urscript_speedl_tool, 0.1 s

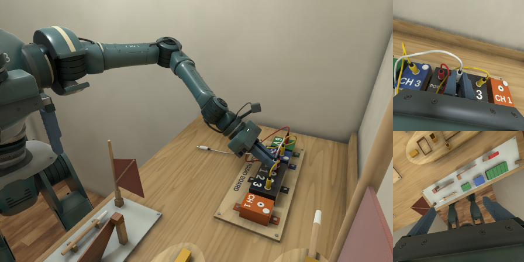R -263 224 305, 0 100 0, -68 0 -74, 110. L 201 433 588, 73 56 -38, -46 0 -89, 12. Base. Camera 516, 0 49 87, 100 1 0

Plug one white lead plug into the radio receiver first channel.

speedl(in_tool([0.000, 0.000, 0.000, 0.00, 0.00, 0.00]), a=5) # right
rq_move(0) # right
speedl(in_tool([-0.004, 0.000, 0.007, 0.00, 0.00, 0.00]), a=5) # left
rq_move(255) # left
set_base([0.000, 0.000, 0.00])
